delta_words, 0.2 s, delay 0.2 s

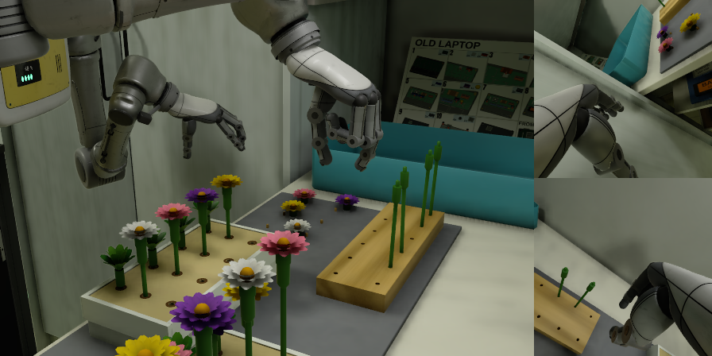R 100 241 748, 0 100 0, 87 0 -49, 19, tips 14 25 134, 16 73 136, 7 47 80, -11 44 71. L -123 388 1269, 18 92 34, -98 21 -4, 104, tips 9 10 133, 25 -112 135, 6 -113 135, -11 -113 131. Base. Camera 459, 0 34 94, 100 1 0

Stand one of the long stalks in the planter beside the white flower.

R right 70 down 13 away 24 tipright 1 close 6t500504500i500496500m500500500r500500501 L right 0 tipaway 0 B500500500
